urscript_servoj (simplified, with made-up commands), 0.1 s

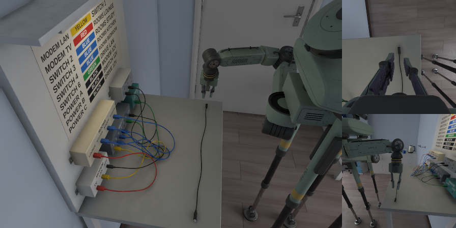R joints 105 104 -75 126 97 -100 116, 509 -294 112, -2 -25 -97, -100 7 0, 24. Torso joints 602. Base. Camera 530 758 894, 12 -74 -67, -99 -16 0
servoj([1.8288, 1.8152, -1.3118, 2.1953, 1.6886, -1.7452, 2.0233])
rq_move(204)
set_torso([0.602])
set_base([0.000, 0.000, 0.0000])

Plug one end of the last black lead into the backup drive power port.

servoj([1.8374, 1.7992, -1.3454, 2.2041, 1.6512, -1.7345, 2.0515])
